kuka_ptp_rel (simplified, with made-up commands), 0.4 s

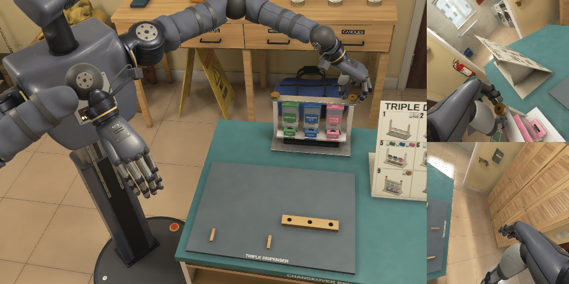R joints 111 30 -79 112 -102 98 -100, 483 -58 445, 0 0 -100, 100 0 0, 96, tips 15 -12 123, 21 106 124, 4 106 125, -13 107 122, -28 104 102. L joints 65 89 -73 79 73 -49 30, 489 672 214, 0 0 -100, -84 -54 0, 30, tips 15 -24 124, 24 -69 126, 6 -70 125, -10 -40 65, -21 -39 59. Torso joints 836. Base. Camera 1115 -274 1123, -60 39 -70, 63 77 -12

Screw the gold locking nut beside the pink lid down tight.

L: PTP_REL {A1 2.73, A2 -8.92, A3 1.26, A4 -1.02, A5 -19.80, A6 -27.54, A7 45.18}
L: GRIP(30.2)
